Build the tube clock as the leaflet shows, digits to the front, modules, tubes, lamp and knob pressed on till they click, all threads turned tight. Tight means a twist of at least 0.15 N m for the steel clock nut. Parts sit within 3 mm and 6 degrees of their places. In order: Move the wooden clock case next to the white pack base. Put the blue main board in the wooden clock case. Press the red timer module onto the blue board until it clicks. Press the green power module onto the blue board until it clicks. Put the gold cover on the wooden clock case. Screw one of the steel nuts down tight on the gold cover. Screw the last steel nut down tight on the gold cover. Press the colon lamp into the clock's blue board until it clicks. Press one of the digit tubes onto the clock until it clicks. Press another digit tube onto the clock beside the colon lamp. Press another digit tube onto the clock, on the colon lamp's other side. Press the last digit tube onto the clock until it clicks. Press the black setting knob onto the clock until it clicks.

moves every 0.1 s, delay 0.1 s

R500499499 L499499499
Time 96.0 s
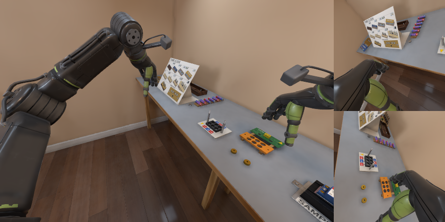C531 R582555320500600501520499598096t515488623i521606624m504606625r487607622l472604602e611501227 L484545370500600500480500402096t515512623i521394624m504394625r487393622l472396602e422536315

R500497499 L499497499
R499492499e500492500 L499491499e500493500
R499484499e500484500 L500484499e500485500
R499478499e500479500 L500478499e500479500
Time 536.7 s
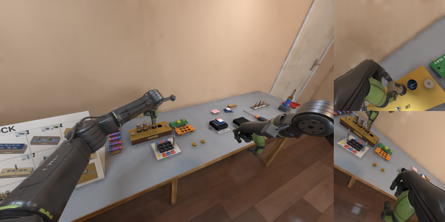C531 R574587330501600500468501595017t517524606i517570608m506544574r490541566l478539560e629557251 L479607401499600502542502409013t515474624i516436626m506455562r490457556l478458551e438567322

L500500499500509500500
L499500499501508500500
L499500497501505500500
L498501497500501500500
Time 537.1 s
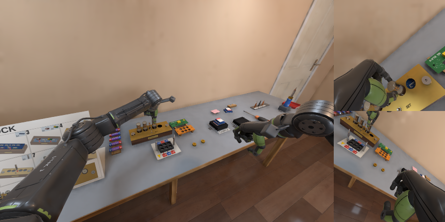C531 R574586330501600500468501595017t517524606i517570608m506544574r490541566l478539560e630557251 L480607401499600502531503405013t516474624i515436626m506455562r490457556l478458551e435568321

L498500498500496500500
L499500500500493500500
L500499500
hold
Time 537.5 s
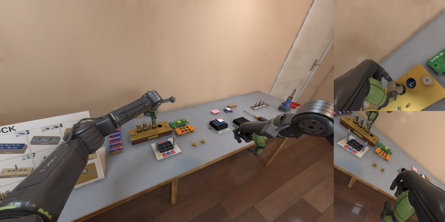C531 R574587330501600500468501595017t517524606i517570608m506544574r490541566l478539560e630557251 L480608401498600502536503407013t516474624i516436626m506455562r490457556l478458551e436568321

hold
hold
L499500499t501479493i503523491m500500501r500500501l500500501
L499503499t503467487i506534484
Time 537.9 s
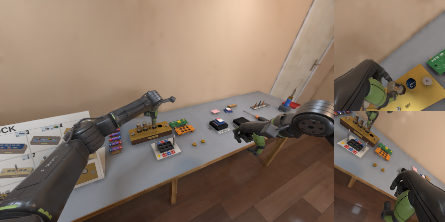C531 R574586330501600500468501595017t517524606i517570608m506544574r490541566l478539560e630557251 L480608401498600502536503407013t516474624i516436626m506455562r490457556l478458551e436568321

L499506499t503465485i507536482
L499507499t503464485
L499510499t503465485r500500499l500500499
L499512499
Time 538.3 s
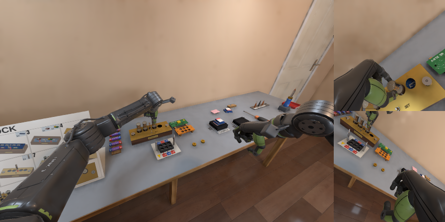C531 R574586330501600500468500595017t517524606i517570608m506544574r490541566l478539560e629557252 L480608402499600503536503407012t516472624i515436626m506455563r490457557l478458552e436569322

L498514499
L498516499
L498516499
L498517499
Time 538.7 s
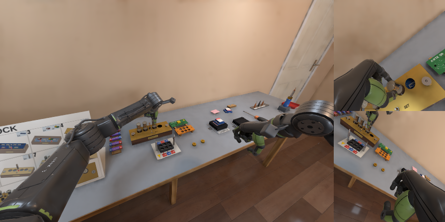C531 R574586331501600500468500595017t517524606i517570608m506544574r490541566l478539560e629557252 L480609402499600504536504407011t516472624i515436626m506455563r490457556l478458551e436570322

L498518499
L498518499
L498519499
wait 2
L498511499t502475491i504526489
L498505499t500492498i501508498
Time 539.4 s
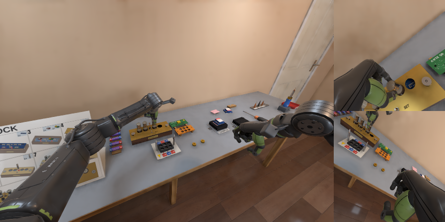C531 R574586331501600500468500595017t517524606i517570608m506544574r490541566l478539560e629557253 L480609403499600504536504407012t516472624i516436625m506455563r490457556l478458551e436570322

L500504499498500500500t499501500i497499500
L499501500t499504500i488495500
L497495499t502505500i497495499r500500501
L498486497t501510500i498489499m500501505r500503503l500501501
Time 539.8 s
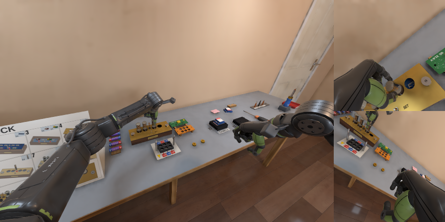C531 R574587330501600499468501595017t517524606i517570608m506544574r490541566l478539560e629557251 L479610401498600501537502407017t515476624i516434626m506455563r490457556l478458551e437570321

L497475497t501508500m500500506r500502506l501502505
L493469497t500503500i499495500m500500506r500501504l501501504
L479470493m500500506r500500503l501501506
L464474489499499500500r500500502
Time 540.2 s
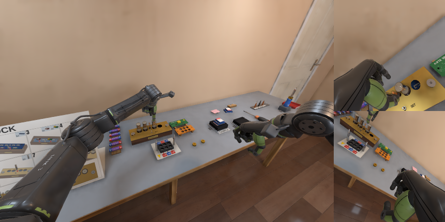C531 R574586330501600500468500595017t517524606i517570608m506544574r490541566l478539560e629557251 L477599401499600502537502407028t516483624i515424625m506455570r490459561l478460555e435566321

L453478486498498499500m500501504l500501504e462492490
L450479485499498499500r500500502l500500502e461492488
L449479485499498500500r500500502e463492486
L451479485498498500500r500500502e467492485
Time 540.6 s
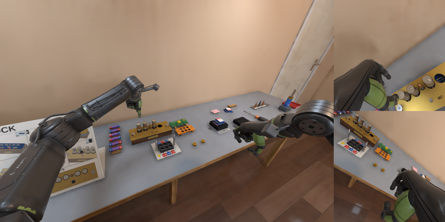C531 R574586330501600500468501595017t517524606i517570608m506544574r490541566l478539560e630557251 L457589394499600501539501408026t516481624i515425625m506457574r490460563l478461559e420562317

L452479485t500499501r500500502
L454481486499498500500r500500502
L462484488499498500500
L473488491
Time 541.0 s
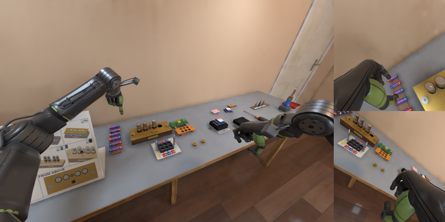C531 R574586330501600500468501595017t517524606i517570608m506544574r490541566l478539560e630557251 L437581388500600499542499409025t516481625i515425625m506457574r490460566l478460559e405559310

L486493495499500500500
L496497498
hold
hold
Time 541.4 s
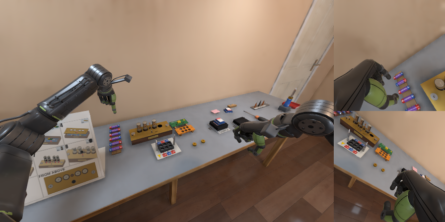C531 R574586330501600500468501595017t517524606i517570608m506544574r490541566l478539560e630557251 L431579387500600498542498409025t516480625i515425625m506457574r490460566l478460559e401558307

hold
L500499499
B499502500
B497508500
B493516499
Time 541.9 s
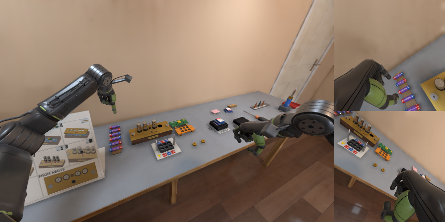C531 R574586330501600500468501595017t517524606i517570608m506544574r490541566l478539560e630557251 L431579387500600497542498409025t516480625i515425625m506457574r490460566l478460559e401558307

B489524499
B486532499
B483540500
B481546499
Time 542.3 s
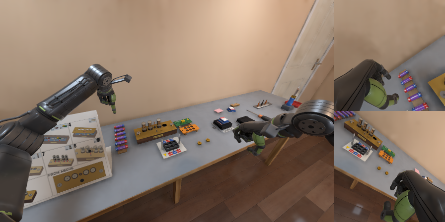C531 R573586330500600500468500595017t517524606i517570608m506544574r490541566l478539560e629557251 L431579387499600498542498409025t516480625i515425625m506457574r490460566l478460559e400558306

B478552499
B476556498
B475559498
B474561498
